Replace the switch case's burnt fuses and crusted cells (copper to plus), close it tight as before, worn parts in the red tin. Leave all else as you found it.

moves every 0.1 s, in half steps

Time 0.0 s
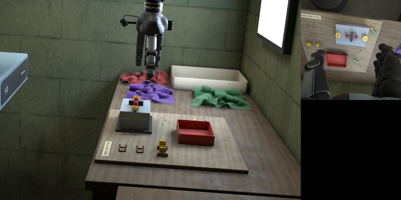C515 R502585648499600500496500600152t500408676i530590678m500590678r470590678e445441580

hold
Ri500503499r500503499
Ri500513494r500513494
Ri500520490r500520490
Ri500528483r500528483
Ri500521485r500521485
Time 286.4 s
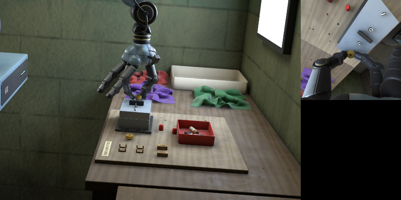C515 R494613665500600500414500448018t500478675i530623658m500519677r470626655e415462644

R501500498t500505499i500501499m500492498r500499501
R501498498500498500500t500500499i500501500m500500501r500499500
R499496497500470500500t500499500i500501499m500501500r500500499
R499496497498430499500
R500494500499402497500t500499500i500500501m500501499
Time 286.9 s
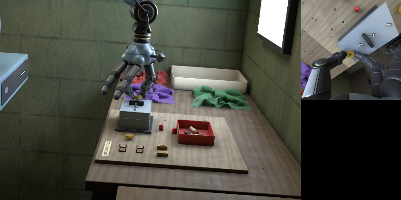C515 R495612665500600500435500424023t500475676i530623658m500521678r470624656e417460641

R500496500501396498500t500499499m500502499
R497498501500396500500t500495500i500501500m500505500r500501499
R500500500500394500500m500506500r500501500
R500500500500394500500r500500501
R501498498500394500500i500502498r500500501
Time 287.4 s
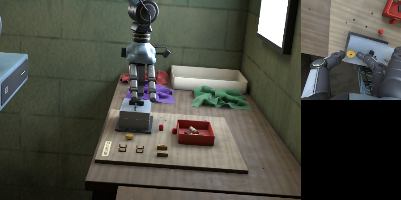C515 R494612665500600500525500403033t500471675i530623658m500528677r470626656e426455631

R501498498500392500500r500499501
R500498500500392500500
R500500500500392500500i500503497
R500500500500394500500
R500500500500394500500t500499500
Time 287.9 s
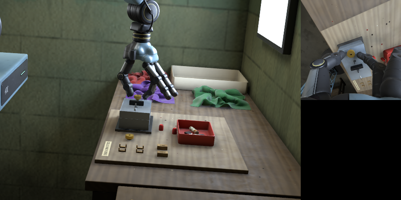C515 R494612665500600500594500466034t500471675i530622659m500528677r470625657e435453621

R500498500500392500500
R498498499500392500500
R501500498500392500500
R501500498500394500500
R501500498500394500500
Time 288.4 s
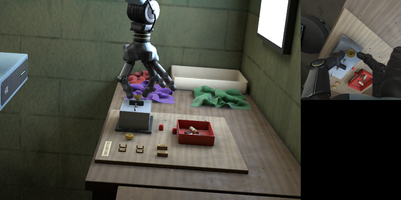C515 R494612665500600500580500559035t500470676i530622659m500528677r470625657e444452612

R498500499500392500500
R498500499500392500500
R500500500500394500500
R500500500500394500500
R501500498500392500500
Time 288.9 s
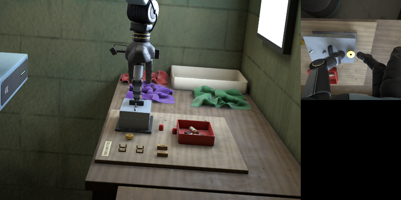C515 R494612665500600500496500600035t500470676i530622659m500528677r470625657e453454602

R501500498500392500500
R500500500500392500500e532512469
R500500500500394500500
R500500500500396500500
R501500498500396500500
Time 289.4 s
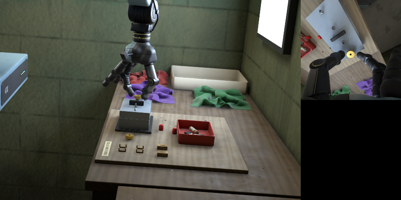C515 R494612665500600500415500553035t500470676i530622659m500528677r470625657e462457593

R500500500500396500500
R499502502500398500500
R500500500500398500500
R501500498501400498500
R500500500501402498500
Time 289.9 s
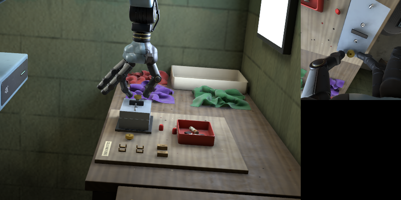C515 R494612665500600500406500465035t500470676i530622659m500528677r470625657e472463584

R498504499500402500500
R500508500498400499500
R501510498500420500500
R500510500500458500500
R500508500500488500500
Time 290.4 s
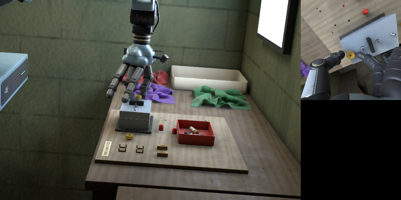C515 R494614665500600500446500416035t500470676i530622659m500528677r470625657e480470577

hold
Rm500500501
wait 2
R497498501t500502500i500502498m500499501
R497494501t500506501m500496501
Rt500509500m500492500
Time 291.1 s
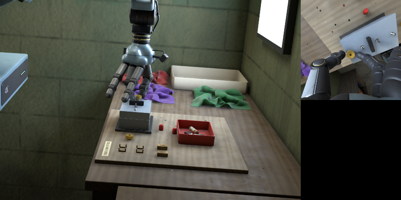C515 R494613666500600500446500416030t500473676i530621660m500526678r470625657e480470577

Rt500506500i500503497m500497500
Rt500504499i500502498m500493498r500498502
Rt500508497i500499500m500487495r500494505
Rt500514494i500496503m500479491r500493506
Rt500514494i500494505m500479491r500492506
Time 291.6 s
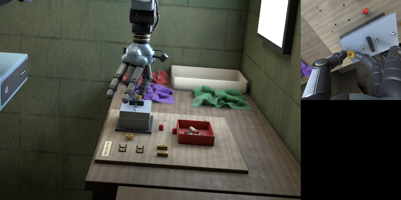C515 R494613666500600500446500416020t500477675i530615665m500520677r470619661e480470577

Ri500504497m500480492r500506495
Ri500504497r500507494
Rr500507494
Ri500503497r500503497
Ri500503497
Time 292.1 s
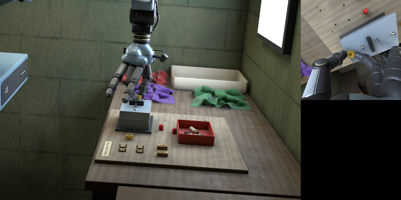C515 R494613666500600500446500416020t500477675i530617664m500520677r470625656e480470577

hold
Ri500504497
hold
hold
hold
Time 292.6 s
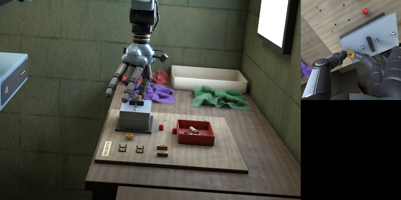C515 R494613666500600500446500416020t500477675i530620662m500520677r470626656e480470577

R500498500500540500500
R500500500500580500500
R500498500500598500500
R501498498500600500500
R499498497500600500500
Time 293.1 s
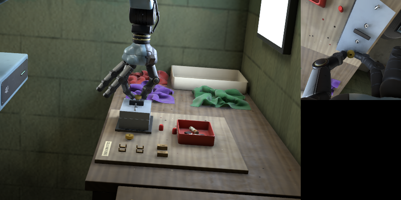C515 R494613666500600500404500472020t500477675i530620661m500520677r470626655e474465584

R499498497500602500500
R499498497500604500500
R499498497500604500500
R499498497500602500500
R497498497500604500500
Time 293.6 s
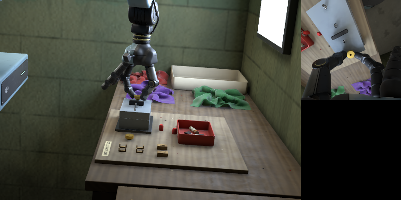C515 R495613666500600500420500560020t500477675i530620661m500520677r470626655e464458593

R497498497500606500500
R497498497500608500500
R496498499500608500500
R496498499499608502500
R496498499501608503500
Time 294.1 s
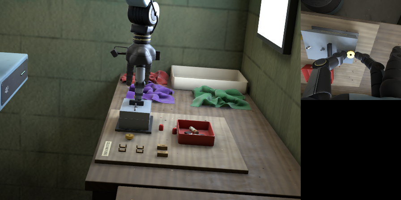C515 R495613665500600500505500600020t500477675i530620661m500520677r470626655e455455603

R496498499500608500500
R496498501500608500500
R496498501500608500500
R496498501500608500500
R496498501500608500500
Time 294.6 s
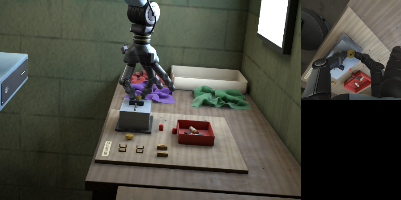C515 R495613665500600500586500552020t500477675i530620661m500520677r470626655e445453612

R495498502500608500500
R497498503502608501500
R497498503502608501500
R497498503499608502500
R497500503499606502500
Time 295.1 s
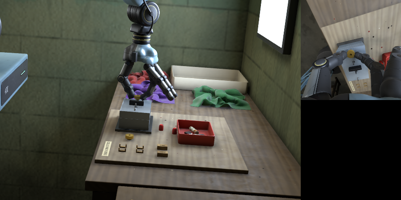C515 R494613665500600500591500458020t500477675i530620661m500520677r470626655e436453621

R499500504500606500500
R499498502500608500500
R499500502500608500500
R499500502500608500500
R499498502500608500500
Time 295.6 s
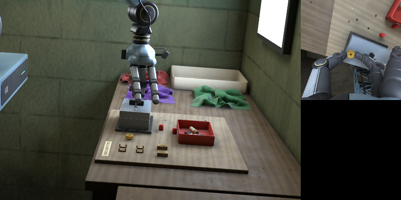C515 R494613665500600500517500401020t500477675i530620661m500520677r470626655e427456631

R499500502500608500500
R500500500500606500500
R500500500502604501500
R503500499502602501500
R503500499500602500500
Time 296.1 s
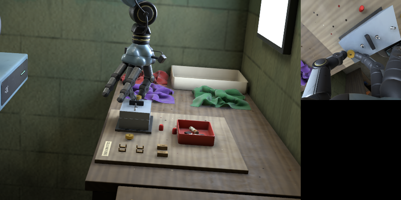C515 R494613666500600501429500429020t500477675i530620661m500520677r470626655e418460641

R501500498500574500500
hold
R501498496500506500500
hold
hold
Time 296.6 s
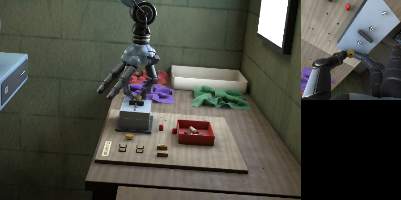C515 R494613666500600500414500448019t500477675i530620661m500520677r470626655e414462644

Rt500512495i500503497m500483493
R501496498500492500500t500505498i500501499m500492497
R501494498500458500500t500499500i500499500m500500501
R501490498500420500500m500501500
R501490498500398500500i500502499
